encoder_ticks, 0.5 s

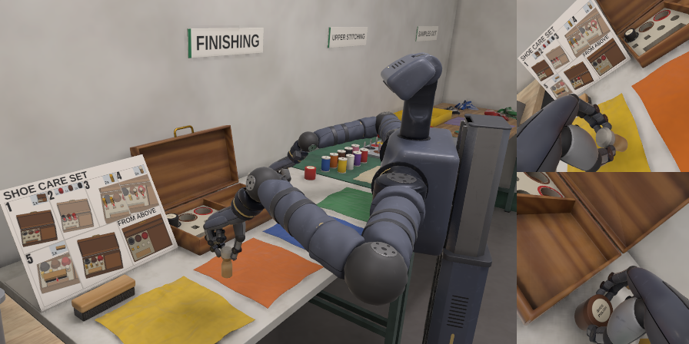R joints 89 82 -100 118 -122 52 -133, 498 -366 50, 0 0 -100, 100 2 0, 42, tips 15 17 124, 24 74 125, 6 74 125, -9 40 60, -21 39 54. L joints 91 89 -81 131 79 -65 30, 430 320 155, 0 -1 -100, -97 26 0, 20, tips 15 -28 124, 24 -63 126, 6 -63 125, -10 -43 56, -22 -42 51. Torso joints 603. Base. Camera 85 1201 680, 28 -90 -33, -95 -31 3
3059,2978,914,3390,664,2640,531,42,15,17,124,24,74,125,6,74,125,-9,40,60,-21,39,54,3084,3065,1127,3541,2951,1312,2392,20,15,-28,124,24,-63,126,6,-63,125,-10,-43,56,-22,-42,51,603,0,0,2048

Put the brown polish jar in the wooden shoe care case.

3123,2955,986,3384,780,2738,454,28,16,38,120,23,63,123,6,64,122,-10,41,56,-21,40,52,3083,3064,1127,3540,2951,1312,2392,6,16,-40,121,22,-55,123,6,-59,124,-10,-43,56,-21,-42,51,603,0,0,2048
